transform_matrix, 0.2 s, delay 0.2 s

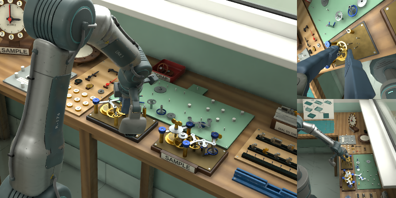R 538 -25 61, 40 21 -89, -78 -43 -46, 22. Base. Camera -617 -439 934, 79 24 -56, 32 -95 5
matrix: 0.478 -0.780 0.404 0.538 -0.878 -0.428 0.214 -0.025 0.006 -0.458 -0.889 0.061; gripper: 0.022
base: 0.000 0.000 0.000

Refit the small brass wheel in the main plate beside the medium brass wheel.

matrix: 0.478 -0.779 0.405 0.537 -0.878 -0.428 0.214 -0.025 0.007 -0.458 -0.889 0.054; gripper: 0.014
